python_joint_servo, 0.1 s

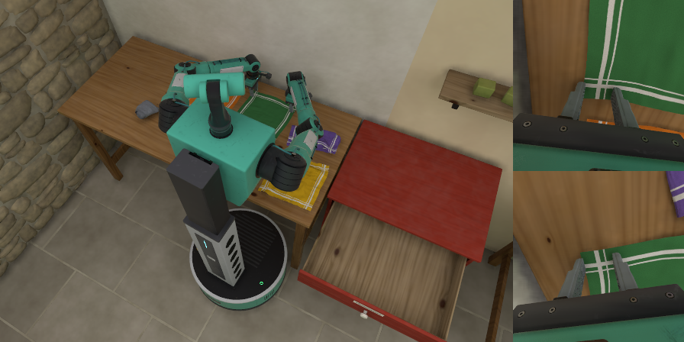R joints 57 -7 -57 40 42 -86 126, 705 39 817, 0 -1 -100, -100 -6 1, 40. L joints 65 34 -83 65 74 -74 -55, 698 284 818, 0 -1 -100, -100 -5 0, 38. Torso joints 718. Base. Camera -536 -533 2385, 43 29 -85, 51 -86 -4
right.servo_j([1.000, -0.127, -0.996, 0.695, 0.729, -1.495, 2.199])
right.gripper.move(0.040)
left.servo_j([1.130, 0.593, -1.450, 1.136, 1.295, -1.293, -0.960])
left.gripper.move(0.038)
torso.move(0.718)
base.move(0.000, 0.000, 0.000)

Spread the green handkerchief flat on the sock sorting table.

right.servo_j([1.000, -0.143, -0.995, 0.653, 0.725, -1.469, 2.183])
left.servo_j([1.120, 0.583, -1.449, 1.116, 1.291, -1.281, -0.970])
